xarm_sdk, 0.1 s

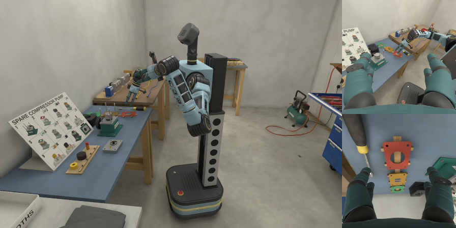R 472 -200 113, 41 4 -91, 11 99 9, 112, tips 19 -66 131, 19 66 131, -19 66 131, -19 -66 131. L 345 240 420, 33 -87 -36, -90 -41 16, 112, tips 19 66 131, 19 -66 131, -19 -66 131, -19 66 131. Base. Camera 408 1268 667, -15 -90 -42, -98 17 0
right.set_servo_cartesian([472.4, -200.3, 112.7, 174.3, 23.7, 171.5])
right.set_gripper_position(850)
right.move_thumb(18.6, -65.9, 131.1)
right.move_index(18.6, 65.8, 131.2)
right.move_middle(-18.6, 65.8, 131.2)
right.move_ring(-18.6, -65.8, 131.2)
left.set_servo_cartesian([345.0, 240.2, 419.8, 155.7, -66.7, -43.0])
left.set_gripper_position(850)
left.move_thumb(18.6, 66.1, 131.0)
left.move_index(18.6, -66.2, 131.0)
left.move_middle(-18.6, -66.2, 131.0)
left.move_ring(-18.6, 66.2, 131.0)
base.move(0.0, 0.0, 0.0)

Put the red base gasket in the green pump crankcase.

right.set_servo_cartesian([473.4, -200.3, 111.5, 174.5, 22.9, 171.4])
right.move_thumb(18.6, -61.9, 131.2)
right.move_index(18.6, 61.7, 131.2)
right.move_middle(-18.6, 61.7, 131.2)
right.move_ring(-18.6, -61.7, 131.2)
